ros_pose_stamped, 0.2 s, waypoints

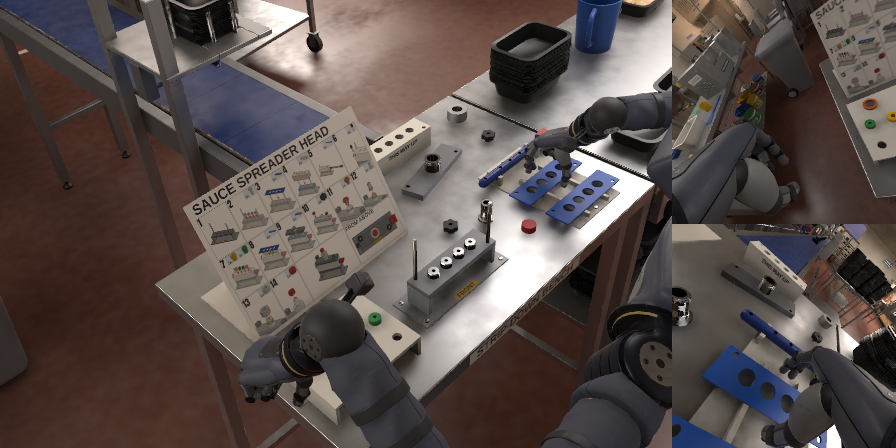R 416 -384 33, 2 0 -100, 97 -22 2, 70, tips 15 4 125, 24 90 126, 6 89 125, -10 40 66, -22 39 59. L 460 499 249, 0 0 -100, -100 -9 0, 14, tips 15 -26 124, 15 -67 125, 6 -43 75, -10 -40 66, -21 -39 60. Base. Camera 6 916 1070, 47 -59 -66, -83 -55 -9
right_pose: {position: {x: 0.4165, y: -0.3844, z: 0.0328}, orientation: {x: 0.782, y: 0.623, z: 0.008, w: 0.007}}
right_gripper: {position: 0.0704}
right_thumb: {thumb_x: 0.0147, thumb_y: 0.0041, thumb_z: 0.1245}
right_index: {index_x: 0.0237, index_y: 0.0895, index_z: 0.1259}
right_middle: {middle_x: 0.0064, middle_y: 0.0895, middle_z: 0.1253}
right_ring: {ring_x: -0.0097, ring_y: 0.0404, ring_z: 0.0659}
right_little: {little_x: -0.0215, little_y: 0.0389, little_z: 0.0593}
left_pose: {position: {x: 0.4596, y: 0.4988, z: 0.2488}, orientation: {x: 0.737, y: -0.675, z: 0.000, w: 0.000}}
left_gripper: {position: 0.0138}
left_thumb: {thumb_x: 0.0151, thumb_y: -0.0261, thumb_z: 0.1240}
left_index: {index_x: 0.0151, index_y: -0.0666, index_z: 0.1250}
left_middle: {middle_x: 0.0063, middle_y: -0.0433, middle_z: 0.0746}
left_ring: {ring_x: -0.0099, ring_y: -0.0399, ring_z: 0.0659}
left_little: {little_x: -0.0210, little_y: -0.0391, little_z: 0.0595}
base: {forward: 0.0000, left: 0.0000, turn_left: 0.000}

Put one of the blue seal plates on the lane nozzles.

right_pose: {position: {x: 0.4166, y: -0.3844, z: 0.0255}, orientation: {x: 0.782, y: 0.623, z: 0.008, w: 0.007}}
right_thumb: {thumb_x: 0.0148, thumb_y: 0.0042, thumb_z: 0.1245}
right_index: {index_x: 0.0237, index_y: 0.0897, index_z: 0.1259}
right_middle: {middle_x: 0.0064, middle_y: 0.0897, middle_z: 0.1253}
right_ring: {ring_x: -0.0098, ring_y: 0.0405, ring_z: 0.0661}
right_little: {little_x: -0.0211, little_y: 0.0392, little_z: 0.0588}
left_pose: {position: {x: 0.4596, y: 0.4991, z: 0.2486}, orientation: {x: 0.737, y: -0.675, z: 0.000, w: 0.001}}
left_thumb: {thumb_x: 0.0154, thumb_y: -0.0266, thumb_z: 0.1238}
left_index: {index_x: 0.0149, index_y: -0.0671, index_z: 0.1250}
left_middle: {middle_x: 0.0063, middle_y: -0.0433, middle_z: 0.0747}
left_ring: {ring_x: -0.0099, ring_y: -0.0398, ring_z: 0.0656}
left_little: {little_x: -0.0216, little_y: -0.0392, little_z: 0.0593}
base: {forward: -0.0002, left: 0.0000, turn_left: 0.000}
